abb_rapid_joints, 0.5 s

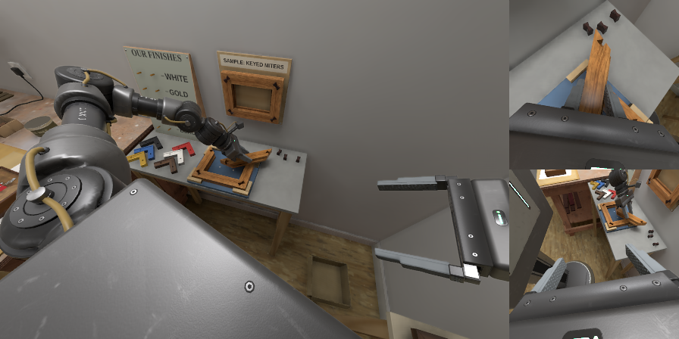R joints 128 49 -113 144 -20 14 -86, 326 -75 343, -8 79 -61, 97 20 14, 110. L joints 93 70 -120 117 -26 -11 -94, 510 344 74, 48 -40 -78, -64 -77 0, 36. Torso joints 780. Camera 113 42 610, 52 35 -78, 55 -83 0
T_ROB_R: MoveAbsJ [128.1,49.2,-113.3,143.8,-19.6,14.4,-86.3], vmax, fine, tool0;
T_ROB_R: g_MoveTo 110.0;
T_ROB_L: MoveAbsJ [93.3,70.1,-120.4,116.8,-25.6,-11.0,-93.5], vmax, fine, tool0;
T_ROB_L: g_MoveTo 35.9;
Set_torso [780.1];

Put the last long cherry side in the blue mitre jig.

T_ROB_R: MoveAbsJ [127.9,49.1,-113.4,143.8,-19.6,14.2,-86.6], vmax, fine, tool0;
T_ROB_L: MoveAbsJ [97.0,71.3,-123.6,98.9,-30.3,19.8,-119.8], vmax, fine, tool0;
T_ROB_L: g_MoveTo 0.3;
Set_torso [781.7];
